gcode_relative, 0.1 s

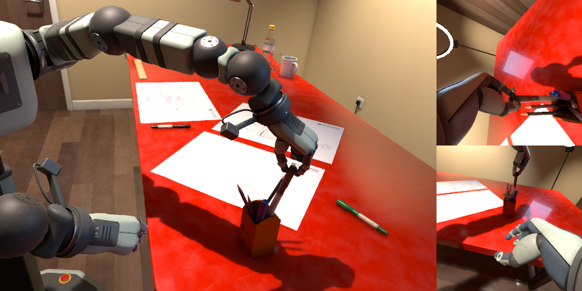R 537 -32 118, -38 52 -77, 84 54 -5, 19, tips 13 17 104, 12 61 105, 6 36 62, -8 34 56. L 736 198 198, -4 29 -96, -100 -10 2, 3, tips 13 -29 105, 13 -51 106, 6 -37 55, -8 -35 49. Camera 845 -316 525, -40 77 -50, 87 50 7

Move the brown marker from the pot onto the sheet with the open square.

T1 G91 G1 X0.0 Y0.0 Z0.0 A0.0 B0.0 C0.0 S19.4
T2 G91 G1 X0.4 Y0.9 Z10.8 A0.1 B-0.2 C-0.6 S0.0
